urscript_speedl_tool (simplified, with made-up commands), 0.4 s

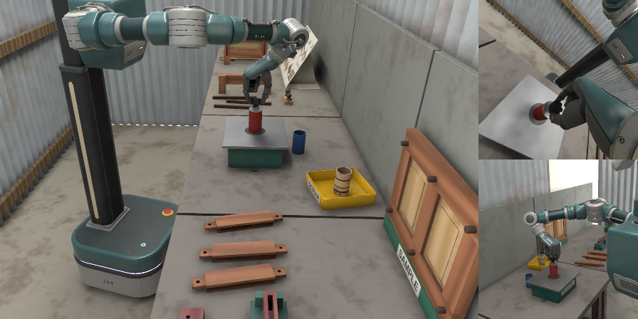R 57 441 1177, 1 100 0, -100 1 -3, 13, tips 15 27 125, 15 66 126, 6 43 74, -10 41 65, -21 39 59. Base. Camera 634, 1 48 87, 100 -1 0

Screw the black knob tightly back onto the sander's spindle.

speedl(in_tool([-0.001, 0.000, 0.001, -0.01, 0.00, 1.10]), a=5)
rq_move(255)
set_thumb([0.000, -0.008, 0.001])
set_index([-0.002, 0.009, 0.004])
set_middle([0.000, 0.000, -0.007])
set_ring([0.000, 0.000, -0.007])
set_little([0.002, 0.003, -0.006])
set_base([0.000, 0.000, 0.000])
